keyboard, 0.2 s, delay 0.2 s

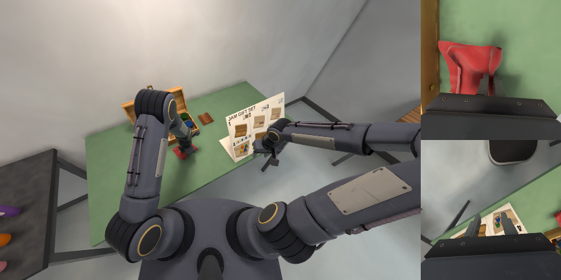R 239 597 328, 0 99 12, -100 0 -1, 45. L -142 775 435, -4 100 4, 63 6 -77, 10. Base. Head 0 55. Camera 789, 0 82 57, 100 0 0

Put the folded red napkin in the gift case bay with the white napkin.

L> a1 r2 w1 x5
